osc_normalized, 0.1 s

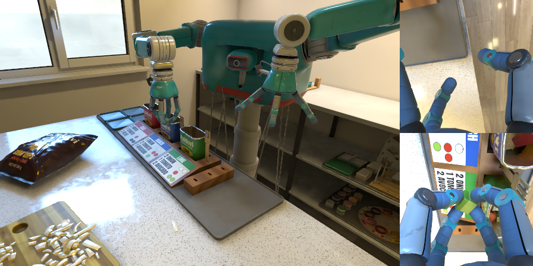R 495 -8 147, 1 4 -100, -56 83 3, 15, tips 0 -15 122, 16 0 122, 0 14 122, -14 0 123. L 392 300 209, 2 -4 -100, -92 -39 0, 40, tips 0 26 123, 95 0 110, 0 -26 123, -96 0 109. Base. Camera 976 567 449, -68 -60 -42, -67 74 2

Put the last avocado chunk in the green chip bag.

[-0.075, 0.120, -0.006, -0.011, 0.003, -0.013, 0.99, 0.000, 0.000, 0.000, 0.000, 0.000, 0.000, 0.000, 0.000, 0.000, 0.000, 0.000, 0.000, 0.000, 0.000, 0.000, 0.000, 0.000, 0.000, 0.37, 0.000, 0.000, 0.000, 0.000, 0.000, 0.000, 0.000, 0.000, 0.000, 0.000, 0.000, 0.000, 0.000, 0.000, 0.000]
